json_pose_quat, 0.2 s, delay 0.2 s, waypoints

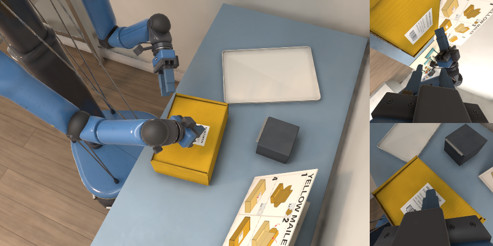R 603 43 152, 19 61 -77, 96 -29 0, 0. L 462 80 226, 61 -70 -38, 54 2 84, 40. Base. Camera 922 -340 1123, -34 34 -88, 82 56 -10
{"right": {"position": [0.603, 0.043, 0.152], "rotation": [0.202, -0.755, -0.559, -0.276], "gripper": 0.000}, "left": {"position": [0.462, 0.080, 0.226], "rotation": [0.553, 0.697, 0.450, 0.078], "gripper": 0.040}, "base": [0.000, 0.000, 0.000]}

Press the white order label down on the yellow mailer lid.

{"right": {"position": [0.594, -0.008, 0.210], "rotation": [0.203, -0.756, -0.558, -0.276], "gripper": 0.050}, "left": {"position": [0.461, 0.079, 0.226], "rotation": [0.557, 0.696, 0.445, 0.083]}, "base": [-0.001, 0.000, 0.000]}
